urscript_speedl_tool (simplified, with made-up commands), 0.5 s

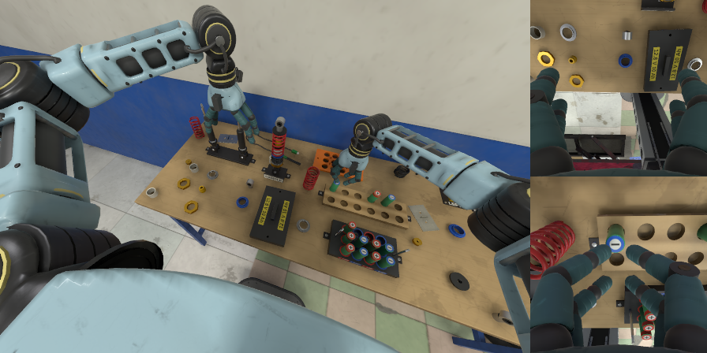R 282 529 372, -1 100 -2, 94 0 -33, 13, tips 19 -14 132, 19 15 131, -19 15 131, -19 -15 131. L -93 331 397, 0 100 0, 95 0 -32, 112, tips 19 66 131, 19 -66 131, -19 -66 131, -19 66 131. Base. Camera 1446, 0 81 58, 100 0 0

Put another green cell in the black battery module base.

right: speedl(in_tool([0.004, -0.001, 0.033, 0.00, 0.00, 0.00]), a=5)
right: rq_move(223)
right: set_thumb([0.000, 0.000, 0.000])
right: set_index([0.000, 0.000, 0.000])
right: set_middle([0.000, 0.000, 0.000])
right: set_ring([0.000, 0.000, 0.000])
left: speedl(in_tool([0.000, 0.000, 0.000, 0.00, 0.00, 0.00]), a=5)
left: rq_move(0)
left: set_thumb([0.000, 0.000, 0.000])
left: set_index([0.000, 0.000, 0.000])
left: set_middle([0.000, 0.000, 0.000])
left: set_ring([0.000, 0.000, 0.000])
set_base([0.000, 0.000, 0.000])
